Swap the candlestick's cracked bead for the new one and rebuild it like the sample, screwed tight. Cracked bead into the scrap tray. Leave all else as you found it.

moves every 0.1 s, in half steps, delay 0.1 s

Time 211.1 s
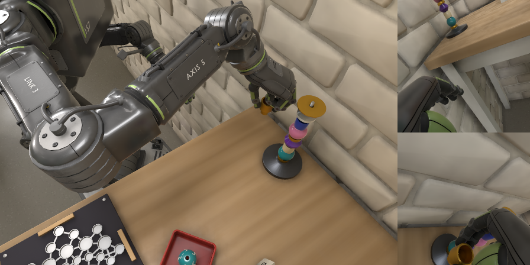C555 R536617351500600500600500494023t515528624i523567625m506567625r490541557l478541552e460577297 L479672405513594470418527551096t515512623i521394624m504394625r487393622l472396602e394658473

R493412457499446502500e471482483
R503418463499446502500
R518430473499446502500
R537448491500444500500
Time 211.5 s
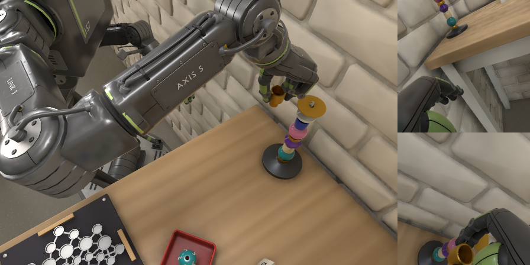C555 R537597340500600500592500538023t515528624i523567625m506567625r490542556l478542551e454573293 L479672405513594470418527550096t515512623i521394624m504394625r487393622l472396602e394658473

R556466506502444501500
R565482507500452500500
R565492500500464500500
R560496490500472500500
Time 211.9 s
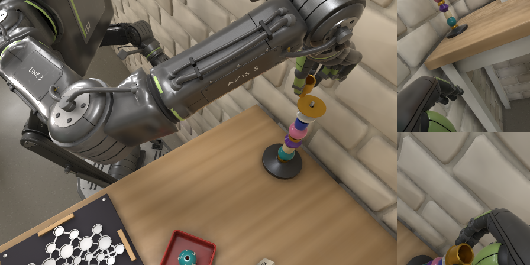C555 R547590340500600500574500567023t515528624i523567625m506567625r490542556l478542551e466571304 L479672405513594470418527550096t515512623i521394624m504394625r487393622l472396602e394658473

R548498479498482499500
R533500472498492499500
R516500480
R504498493
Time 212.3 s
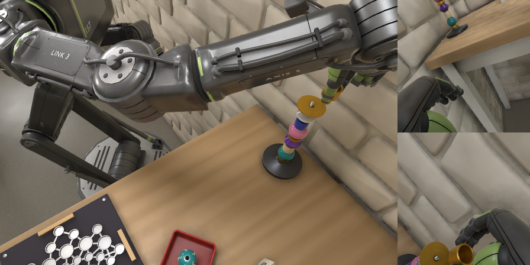C555 R559590335499600500563500577023t515528624i523567625m506567625r490542556l478542551e477568318 L479672405513594470418527550096t515512623i521394624m504394625r487393622l472396602e394658473

R500496500498500499500
hold
hold
hold
hold
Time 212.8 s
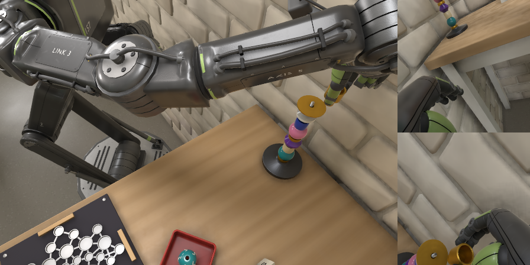C555 R560590335500600500563500578023t515528624i523567625m506567625r490542556l478542551e478567320 L479672405513594470418527550096t515512623i521394624m504394625r487393622l472396602e394658473

R496498502
R495498504
Rt502509498r500501499
hold
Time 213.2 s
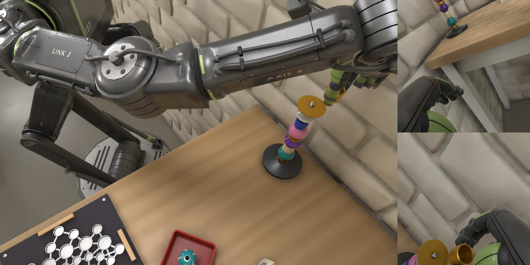C555 R560590335500600500563500577023t515528624i523567625m506567625r490542556l478542551e477567319 L479672405513594470418527550096t515512623i521394624m504394625r487393622l472396602e394658473

hold
R487496508
R477498516
R474500517
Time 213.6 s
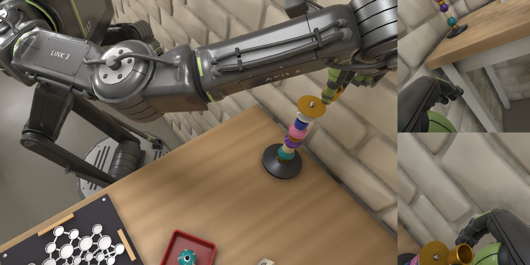C555 R558590336500600500563500577023t516528624i523567625m506566625r490543556l478542551e477568318 L479672405513594470418527550096t515512623i521394624m504394625r487393622l472396602e394658473

R477502516
R485506512e488502482
R496508507
R499506502
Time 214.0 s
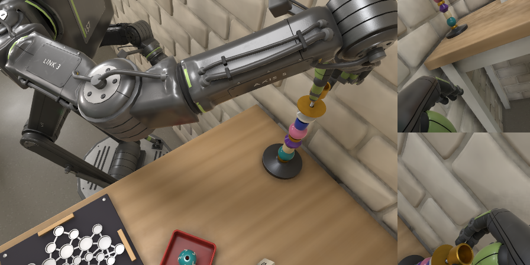C555 R554592338500600500563500577023t516528624i523567625m506566625r490543556l478542551e473570312 L479672405513594470418527550096t515512623i521394624m504394625r487393622l472396602e394658473

R498508503
R498508503
R498508503
Rt500510497
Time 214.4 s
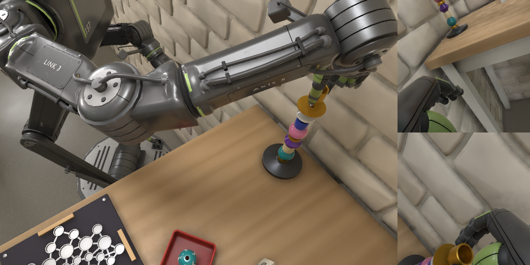C555 R555594338500600500563500578023t516528624i523567625m506566625r490543556l478542551e473571311 L479672405513594470418527551096t515512623i521394624m504394625r487393622l472396602e394658473

hold
hold
R498502503
R498508503500504500500
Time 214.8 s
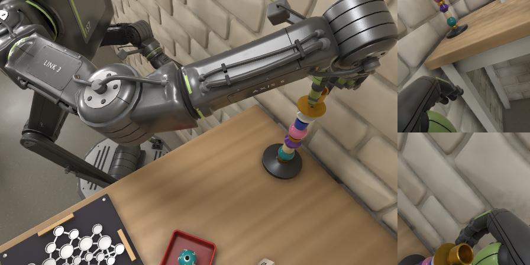C555 R555595338500600500563500577023t515529624i523567625m506566625r490543556l478542551e472572311 L479672405513594470418527550096t515512623i521394624m504394625r487393622l472396602e394658473

R498506503498530499500
R498502503498558499500
R498500503498578499500
R499500504498590499500
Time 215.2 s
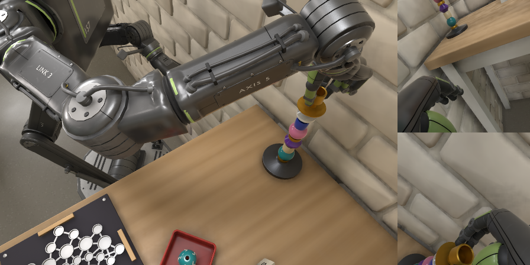C555 R554596339500600500579500562023t515528624i523566625m506566625r490543556l478542551e469572306 L479672405513594470418527551096t515512623i521394624m504394625r487393622l472396602e394658473

R501500503498594499500e484472492
R501500503499594497500
R501500503499594497500
R501500503500588500500t501508499i500498500m500497499
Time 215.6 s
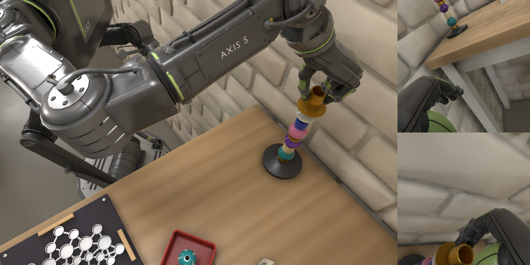C555 R554596339500600500599500490023t514528624i523566625m506566625r490543556l478542551e465567304 L479672405513594470418527550096t515512623i521394624m504394625r487393622l472396602e394658473

R502498501500556500500t501503500i500499500m500499500
R501496503500522500500t500499500i500501500m500501500
R499496502t501497500i500504500m500503500
Rt501496500i500505500m500505500
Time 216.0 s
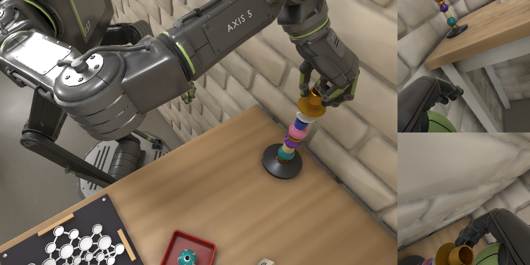C555 R554596339500600500590500457026t513526624i523566625m506567625r490543556l478542551e469564309 L479672405513594470418527551096t515512623i521394624m504394625r487393622l472396602e394658473

hold
hold
R496494502499458502500t500498500i500503500m500503500r500500503l500499501e483502482
R495490504499416502500r500499504l501498505
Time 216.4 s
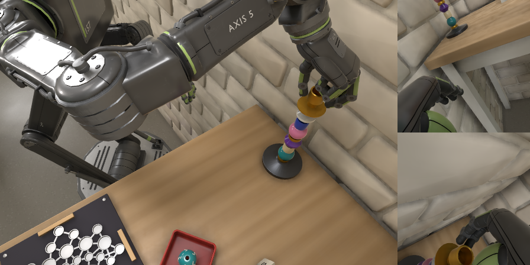C555 R555596339500600500590500457034t514522624i524571625m506571625r490543556l478542551e469564309 L479672405513594470418527550096t515512623i521394624m504394625r487393622l472396602e394658473

R494492501502400501500t501498500r500498507l500499504
R497496501502400501500t501505500i500495500m500494500r500498508l501499507
R500498500502402501500i500489500m500489500
R499498504502404501500t500502500i500501500m499500500
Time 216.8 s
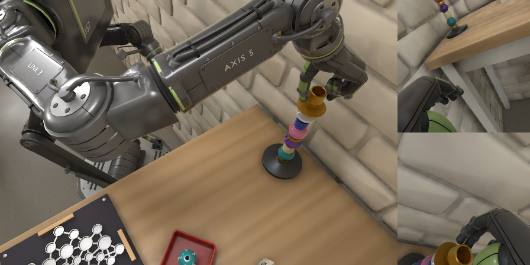C555 R554595339499600499595501532032t515523624i524570625m506570625r490540565l479539558e466569304 L479672405513594470418527551096t515512623i521394624m504394625r487393622l472396602e394658472

R499498504503406499500t500506499i500500499m500500499r500500499l500500499
R498498503503410499500t500510498i499498499m500499499r500500497l500500497
R496498502501434498500t501512497m500495498l501500497
R497502505500470500500i500496500m500496499r500500497l501501497
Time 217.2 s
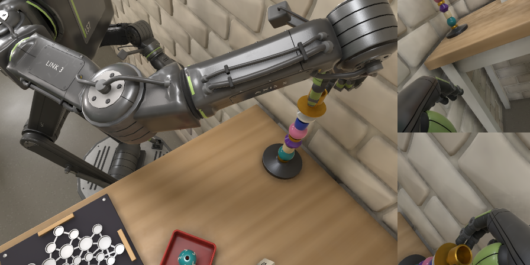C555 R555595338500600500560500580026t516527624i523568625m506568625r490540565l478539558e473572312 L479672405513594470418527550096t515512623i521394624m504394625r487393622l472396602e394658473

R498502503497514501500t500510498r500500497e488498485
R499502504497554501500l500500498
R499502502498576499500r500500497l500500498
R499502502498588499500l500500498
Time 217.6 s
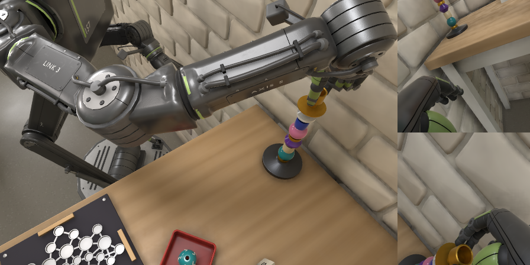C555 R554595339500600500569500572024t515528624i524566625m506567624r490540561l479540555e472572310 L479672405513594470418527551096t515512623i521394624m504394625r487393622l472396602e394658473

R499500504498596499500r500501497l500501498e466482468
R502502504497598498500
R501502503498600496500
R501502503498602496500i499497499r500501498l500501498e508466520
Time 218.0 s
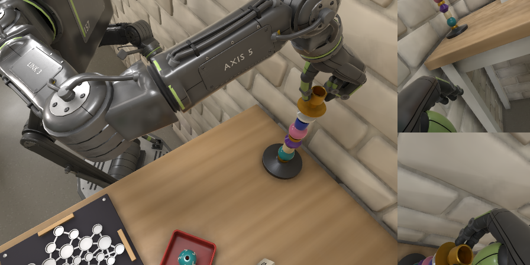C555 R554595339499600500599501511023t515528624i524566625m506567624r490541558l478541552e466569304 L479672405513594470418527550096t515512623i521394624m504394625r487393622l472396602e394658473

R502502501499594497500t501507498i499498499r500501499l500501499
R502498501498560499500t501502500i500499500m500499500l500500501
R502496501498516499500t500499500i500501500m500501500r500499501l500499501
R500496500498462499500t500497500i500503500m500503500
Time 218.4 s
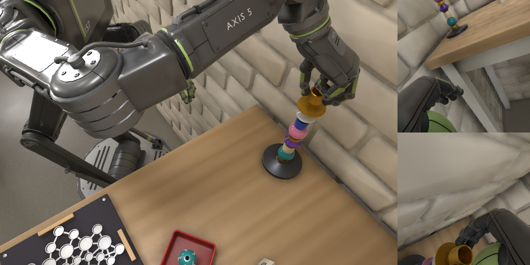C555 R554596339500600500591500459025t514527624i524566625m506567625r490542557l478541552e468563309 L479672405513594470418527550096t515512623i521394624m504394625r487393622l472396602e394658473

R497496501499422502500t501496500i500506500m500505500
R497496501501404503500t501494500i500506500m500505500r500500503l500500502
R497496501502400501500t500504500i500497500m500496500r500500509l501498507e493524486
R497498501501402498500i500491500m500490500r500500508
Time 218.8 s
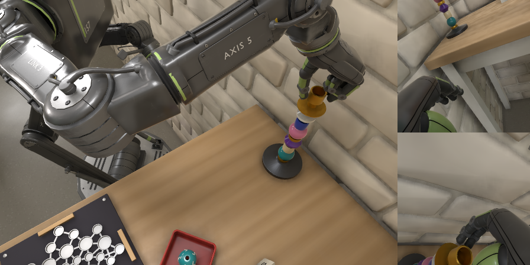C555 R554595339498600499599502514035t515522624i524572625m506572625r490540559l478541553e466567305 L479672405513594470418527550096t515512623i521394624m504394625r487393622l472396602e394658473

R498496503501404498500m500491501
R499498504502406501500t500499500i500499500m500499500
R498498503502410501500t500505499
R495500504501434498500t501510497i499499499m500499498r500500497l500501498
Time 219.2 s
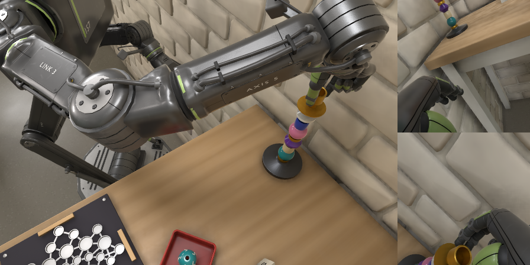C555 R555595339499600500572501569025t515525625i524566625m506565626r490540566l479539559e471571309 L479672405513594470418527550096t515512623i521394624m504394625r487393622l472396602e394658473

R496500502501470498500t501513497i499496499m500497499l501500497
R499502502498514499500t500512497m500496499r500500497l501501497
R501500503497554501500r500500497l501501498e464502454
R499502502497576501500r500500497l500500498
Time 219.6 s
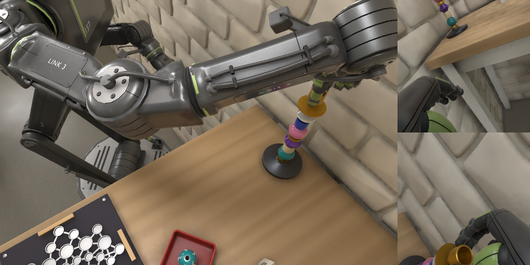C555 R555595339500600500558500581024t515527624i523566625m506566625r490540563l479540556e474572314 L479672405513594470418527551096t515512623i521394624m504394625r487393622l472396602e394658473

R499500502497588498500t500509498i500498499r500500497l500500498
R499500502497594498500r500500497l500500498
R501500503499596497500l500501498
R501500503499596497500t501511498i499497500r500501497l500501498e493468503
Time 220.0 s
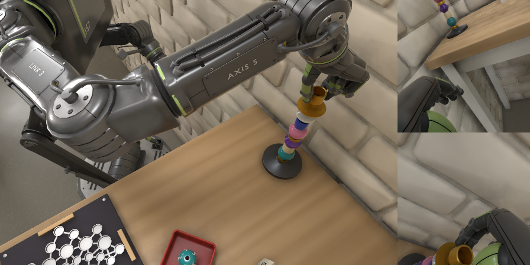C555 R554596339500600499596501529024t515527624i524566624m507566625r490540559l479540553e466570304 L479672405513594470418527550096t515512623i521394624m504394625r487393622l472396602e394658473

R499500502499596497500m500495498l500501498
R500500500498594499500t501508498m500496498
R502498501500564500500t500503499i500499499m500498499r500500501l500500501
R502494501t500499500i500501499m500501500
